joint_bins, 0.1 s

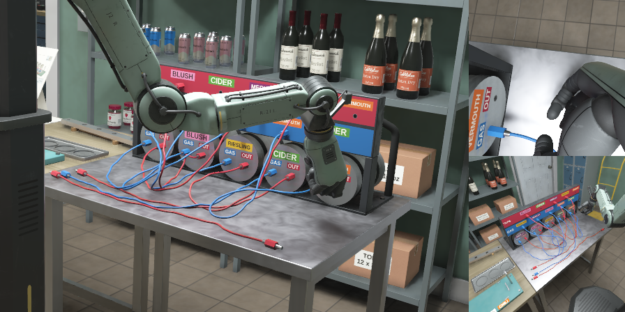R joints 44 23 79 17 -88 75, 593 -327 97, 54 57 -61, -11 -67 -73, 13, tips 22 34 129, 23 79 131, 8 52 89, -13 48 80. Torso joints 758. Base. Camera -860 -985 558, 82 51 -25, 54 -84 7

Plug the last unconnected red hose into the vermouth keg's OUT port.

127 121 139 120 129 140 28 128 128 128 128 128 128 128 128 128 128 128 128 128 128 128 128
